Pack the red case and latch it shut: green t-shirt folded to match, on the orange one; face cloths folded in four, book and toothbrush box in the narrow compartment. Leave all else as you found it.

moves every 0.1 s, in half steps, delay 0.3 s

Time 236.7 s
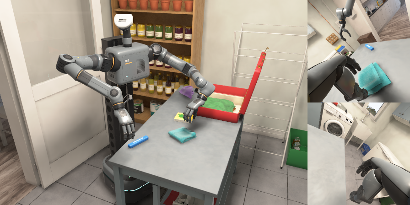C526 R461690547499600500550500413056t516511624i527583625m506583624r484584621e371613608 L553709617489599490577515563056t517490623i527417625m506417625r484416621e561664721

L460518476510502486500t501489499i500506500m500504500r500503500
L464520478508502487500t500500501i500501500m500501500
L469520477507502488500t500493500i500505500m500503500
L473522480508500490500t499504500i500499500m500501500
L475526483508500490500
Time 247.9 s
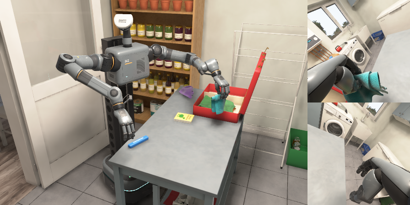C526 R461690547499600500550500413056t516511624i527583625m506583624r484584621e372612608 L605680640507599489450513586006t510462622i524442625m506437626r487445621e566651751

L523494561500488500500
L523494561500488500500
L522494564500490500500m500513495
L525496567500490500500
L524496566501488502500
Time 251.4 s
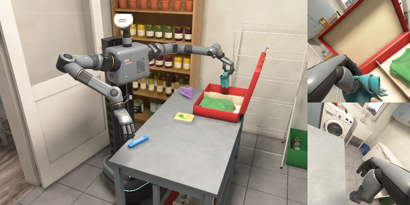C526 R461690547500600500550500413056t516511624i527583625m506583624r484584621e372612608 L644681749508600497410509543005t508463622i524445624m506439626r487445622e537642799

hold
hold
hold
hold
hold
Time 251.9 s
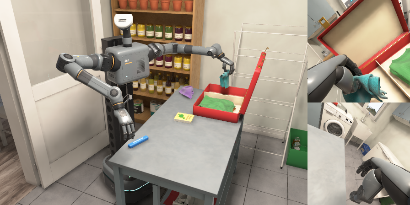C526 R461690547499600500550500413056t516511624i527583625m506583624r484584621e372612608 L644681749508600497410509543005t508464622i524445624m506439626r487445622e537642799

hold
hold
L499520503499500503500
L496540505502498506500
L496548505503498508500
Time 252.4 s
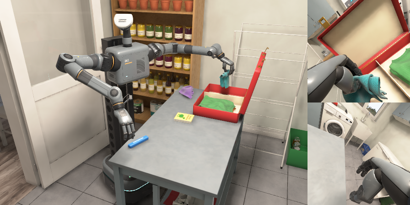C526 R461690547499600500550500413056t516511624i527583625m506583624r484584621e372612608 L644681749508600497410509543005t508464622i524445624m506439626r487445622e537642799

L498546504503500508500
L498544501502500506500
L500542500502498503500
L500540500502498503500e508498495
L500536500
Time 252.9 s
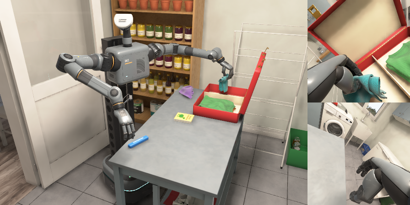C526 R461690547499600500550500413056t516511624i527583625m506583624r484584621e372612608 L643692750502600498410503543005t508464622i524445624m506439626r487445622e538643798

L504534500
L509532496
L516530492
L521530489
L526530485500500500500
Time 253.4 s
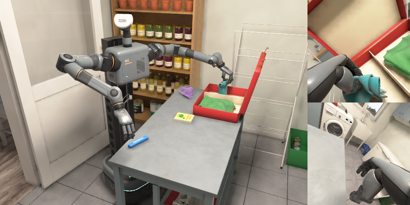C526 R461690547500600500550500413056t516511624i527583625m506583624r484584621e372612608 L643702750500600500409500542005t508464622i524445624m506439626r487445622e539644797

L527530487
L529530486
L529532486499500498500
L531534485498500497500
L532534484
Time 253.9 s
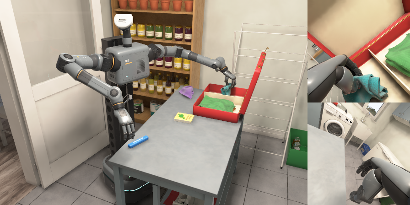C526 R461690547499600500550500413056t516511624i527583625m506583624r484584621e372612608 L650710747500600500409500542005t508464622i524445624m506439626r487445622e545648791

L532532484500498496500
L531528485498498494500
L525526486
L523522488498500497500
L522520490
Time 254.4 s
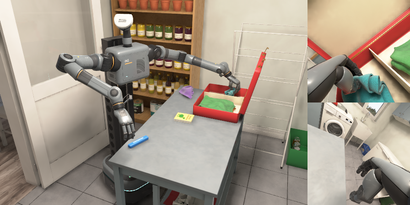C526 R461690547499600500550500413056t516511624i527583625m506583624r484584621e372612608 L658719742502600498409503542005t508464622i524445624m506439626r487445622e551655781

L521518491500500496500
L518516491
L515514493498498497500
L509508496
Li499516492
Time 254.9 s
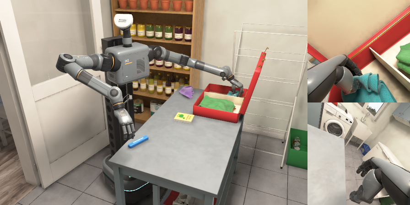C526 R461690547499600500550500413056t516511624i527583625m506583624r484584621e372612608 L664725740505600497410506542005t508464622i524445624m506439626r487445622e555660772

hold
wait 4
L501498502
hold
hold
hold
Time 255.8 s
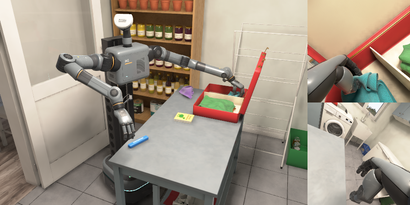C526 R461690547499600500550500413056t516511624i527583625m506583624r484584621e372612608 L666727739506600496409507542005t508464622i524445624m506439626r487445622e556662768

L497498495500496500500
L495496492500492500500
L492496491502490499500
L492498491502488499500
L495500492500488500500i499516493
L496502491500490500500
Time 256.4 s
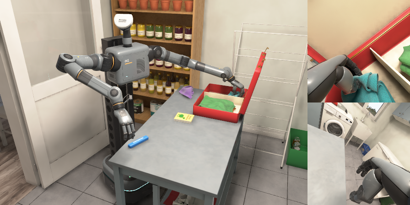C526 R461690547499600500550500413056t516511624i527583625m506583624r484584621e372612608 L666726738506600497408507539005t508464622i524445624m506439626r487445622e556661769

L499502491500490500500
L500506493500490500500
L503510491500490500500
L503514491500492500500
L503510493500494500500
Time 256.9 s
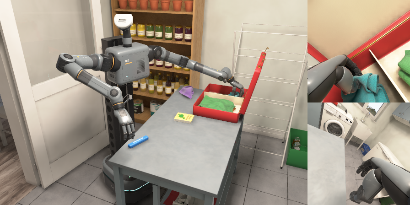C526 R461690547499600500550500413056t516511624i527583625m506583624r484584621e372612608 L665726736507600499405507530005t507464622i524446624m506439626r487444622e554663771

hold
hold
hold
L500500500498500501500t512472489i499514494m500512495
L500498500t511484496i500506497m500508497r500501499
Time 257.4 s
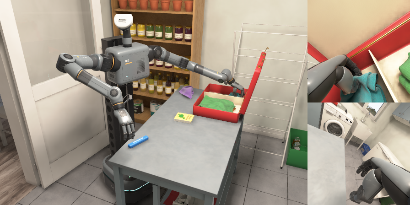C526 R461690547500600500550500413056t516511624i527583625m506583624r484584621e372612608 L665728734507600499403507525005t507464622i524446624m506439626r487444622e555665768

L500496500t510499500i500497499m500502498r500496499
L500496500497498499500t509502501i500495500m500502498
L501494502t509507501i501491500m500497498r499492499
L500492500500500500500t507503501i500495501m500499499r500496500
L498490501t505507500i501491500m500493499r499492500
L497490502t503504500i500497500m500496500r500497500
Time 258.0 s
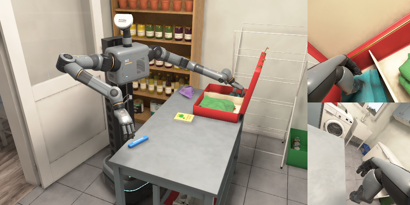C526 R461690547499600500550500413056t516511624i527583625m506583624r484584621e372612608 L665727734507600498403507524011t513467623i525441624m506438625r486441621e555664769

L497488502t501508500i501495500m500493500r499493500
L497484502t498502500i500499500m500498500r500497500e500486512
L498476504500502500500t497504500i500496500m500495500r500495500
L496468505501504502500t497501500i500498500m500498500r500498500
L494460506499506503500t499504500i500495500m500495500r500495500
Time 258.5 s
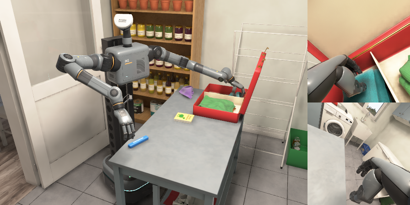C526 R461690547499600500550500413056t516511624i527583625m506583624r484584621e372612608 L665725734507600498403507524027t520475624i525432625m506432624r486433621e554663770

L494452509499508503500t500502500i500498500m500499500r500498500
L489450512502510503500t500503500i500497500m500497500r500497500
L484452513502508503500m500499500
L479452516500508504500t500502500i500498500m500498500r500498500
L476450518502510506500t500502500i500498500
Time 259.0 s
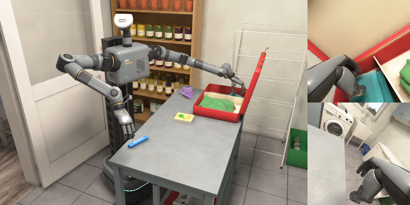C526 R461690547499600500550500413056t516511624i527583625m506583624r484584621e372612608 L664716736505600498404506529037t517480624i526427625m506426624r485426621e554657775

L472448523502510506500m500498500r500498500
L469452522502510506500
L480470513
L493488504
hold
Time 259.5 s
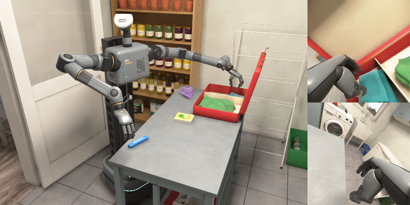C526 R461690547499600500550500413056t516511624i527583625m506583624r484584621e372612608 L658702740501600499407502537042t517482624i526424625m506424624r485424621e551648783

hold
hold
hold
L476490511500498500500
L454480520500496500500
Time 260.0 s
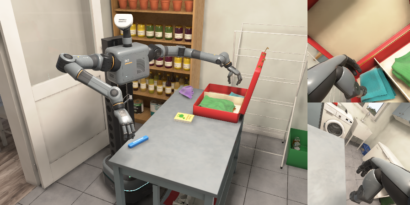C526 R461690547499600500550500413056t516511624i527583625m506583624r484584621e372612608 L655698742500600499408500539043t517483624i526424625m506423624r485423621e550645786

L443476525502494499500
L441478524500492500500
L443480523500492500500
L444482524500494500500
L443484525501492502500
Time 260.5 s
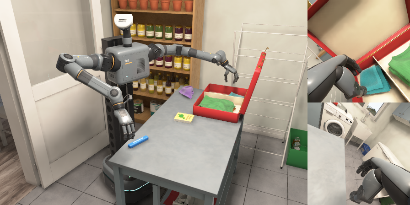C526 R461690547499600500550500413056t516511624i527583625m506583624r484584621e372612608 L647695745500600500407500537043t517483624i526424625m506423624r485423621e543643793

L442486528501492502500
L441488526500492500500
L441492526498492501500
L441494526499492503500e445526519
L440498529501490502500e444536513
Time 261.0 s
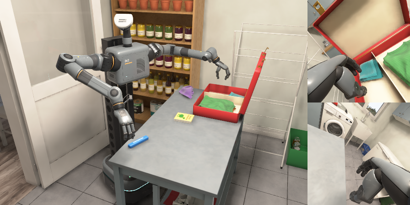C526 R461690547499600500550500413056t516511624i527583625m506583624r484584621e372612608 L632690752501600500405501530043t517483624i526424625m506423624r485423621e529646803

L440500529501490502500e439550506
L437500529501490502500e438550500
L437502529499490503500e439552494
L439502530499490503500e438544493
L437504529500490504500e438548485
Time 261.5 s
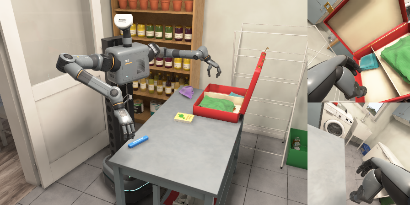C526 R461690547499600500550500413056t516511624i527583625m506583624r484584621e372612608 L615689759501600500402501521043t517483624i526424625m506423624r485423621e513655808

L436506530500488504500e437542484
L437508531500488504500e437544476
L435508532500488504500e436540475
L434510531500488504500e437542465
L437512531502488506500e439532468
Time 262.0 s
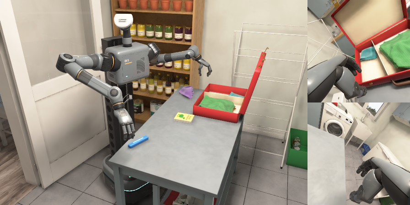C526 R461690547499600500550500413056t516511624i527583625m506583624r484584621e372612608 L598689767499600500401499511043t517483624i526424625m506423624r485423621e495668805

L455510522500490504500e456520476
L473508513e474514481
L490496514503496498500e502556448
L493492519505496497500e540614381
L482506509499496503500e567632331
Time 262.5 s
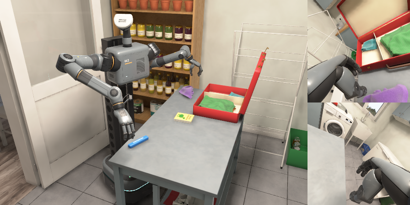C526 R461690547500600500550500413056t516511624i527583625m506583624r484584621e372612608 L581692775496600500400496500043t517483624i526424625m506423624r485423621e479677797

L478512502499496506500e569596338
L479510501500496504500e562556367
L483506504500498504500e544528414
Le521510463
hold
